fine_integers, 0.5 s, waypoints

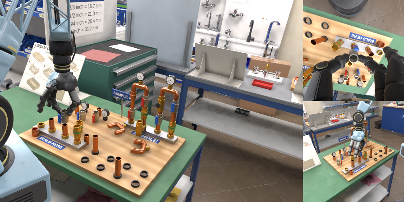R 455 382 174, -1 0 -100, -50 87 0, 21, tips 0 -23 174, 30 95 176, 0 21 176, -30 94 176. Base. Camera -1 -558 718, 65 63 -42, 72 -69 9
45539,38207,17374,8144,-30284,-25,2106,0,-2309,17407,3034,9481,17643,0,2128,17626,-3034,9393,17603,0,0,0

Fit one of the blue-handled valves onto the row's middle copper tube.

45662,38302,16509,8445,-29571,263,588,0,127,16397,3034,9399,17642,0,-1725,15658,-3034,9485,17579,25,0,-2
